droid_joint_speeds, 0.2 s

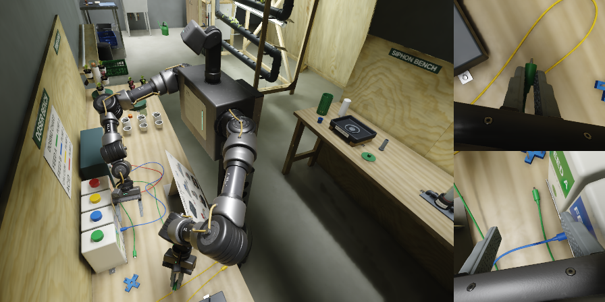R joints 78 6 -109 89 -34 -13 -91, 497 111 159, 13 56 -82, 97 -23 0, 78. L joints 81 53 -126 118 -63 -53 18, 426 445 116, 36 34 -87, 69 -72 0, 13. Torso joints 857. Base. Camera 479 797 1071, -41 -63 -66, -86 51 6

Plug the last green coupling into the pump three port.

[-0.27, -0.31, -0.16, -0.65, 0.25, 0.31, -0.48, 0.29, -0.15, 0.17, 0.25, 0.00, 0.00, -0.03, -0.27, 1.00, 0.003, 0.000, 0.000, 0.00]
